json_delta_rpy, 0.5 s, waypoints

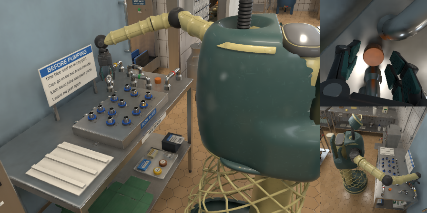R 865 -507 37, -1 0 -100, -93 -38 1, 60. Base. Camera 51 925 750, 27 -81 -51, -96 -28 -6

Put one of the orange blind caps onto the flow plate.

{"arm": {"position": {"x": -0.5, "y": -0.2, "z": -20.3}}}
